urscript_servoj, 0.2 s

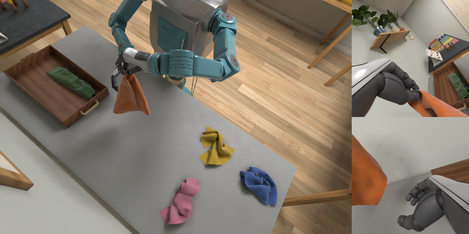R joints 30 31 -53 116 0 -47 113, 500 -18 938, 29 81 -50, 94 -34 0, 36, tips 15 21 124, 21 72 125, 4 72 125. L joints 101 32 -56 59 118 -74 -41, 601 136 1280, 15 -44 -88, -28 84 -47, 0, tips 14 -37 125, 22 -50 126, 4 -50 125. Torso joints 325. Base. Camera 895 493 1792, -44 -20 -87, -59 79 12
servoj([0.5283, 0.5446, -0.9207, 2.0182, -0.0073, -0.8118, 1.9682]) # right
rq_move(159) # right
set_thumb([0.015, 0.021, 0.124]) # right
set_index([0.021, 0.072, 0.125]) # right
set_middle([0.004, 0.072, 0.125]) # right
servoj([1.7621, 0.5642, -0.9819, 1.0283, 2.0605, -1.2929, -0.7206]) # left
rq_move(255) # left
set_thumb([0.014, -0.037, 0.125]) # left
set_index([0.022, -0.050, 0.126]) # left
set_middle([0.004, -0.050, 0.125]) # left
set_torso([0.325])
set_base([0.000, 0.000, 0.0000])

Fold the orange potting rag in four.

servoj([0.5839, 0.5679, -0.9476, 1.9669, 0.0861, -0.7367, 1.9266]) # right
rq_move(139) # right
set_thumb([0.015, 0.017, 0.124]) # right
set_index([0.021, 0.076, 0.125]) # right
set_middle([0.004, 0.076, 0.125]) # right
set_thumb([0.016, -0.054, 0.119]) # left
set_index([0.020, -0.039, 0.121]) # left
set_middle([0.004, -0.046, 0.124]) # left
